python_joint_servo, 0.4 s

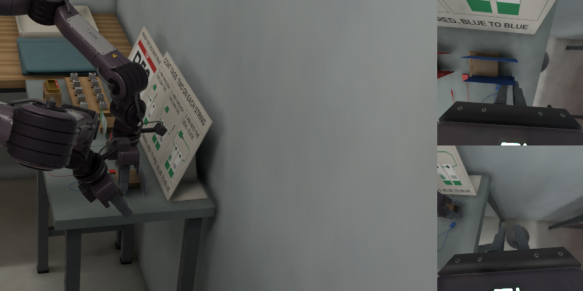R joints 98 47 -121 122 -45 -38 143, 493 -140 116, 56 10 -82, 17 -98 0, 22. L joints 88 13 -113 71 -66 6 150, 535 65 42, 0 0 -100, 1 -100 0, 11. Torso joints 717. Base. Camera 195 -1424 1050, 31 81 -50, 95 -29 12
right.servo_j([1.711, 0.822, -2.111, 2.125, -0.787, -0.665, 2.495])
right.gripper.move(0.022)
left.servo_j([1.533, 0.224, -1.978, 1.240, -1.160, 0.097, 2.626])
left.gripper.move(0.011)
torso.move(0.717)
base.move(0.000, 0.000, 0.000)

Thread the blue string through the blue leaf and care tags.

left.servo_j([1.595, 0.239, -1.970, 1.287, -1.193, 0.130, 2.650])
